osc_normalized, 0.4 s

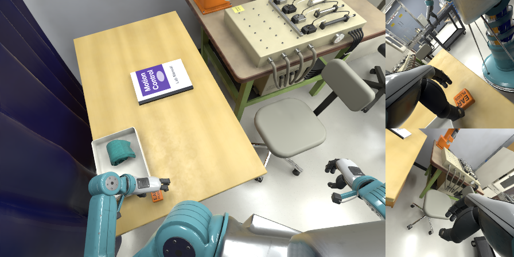R 401 -132 888, 0 0 -100, 99 17 0, 31, tips 15 24 124, 21 70 125, 4 70 125. L 158 425 816, 0 1 -100, -63 78 1, 65, tips 15 -7 124, 21 -86 125, 4 -87 125. Base. Camera 76 216 1616, 41 19 -89, 35 -93 -3

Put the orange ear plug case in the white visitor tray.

[0.000, 0.000, 0.000, 0.000, 0.000, 0.000, 0.35, 0.000, 0.000, 0.000, 0.000, 0.000, 0.000, 0.000, 0.000, 0.000, -0.010, 0.003, -0.246, 0.000, 0.001, 0.026, -0.36, 0.000, 0.000, 0.000, 0.000, 0.000, 0.000, 0.000, 0.000, 0.000, 0.000, 0.000, 0.000]
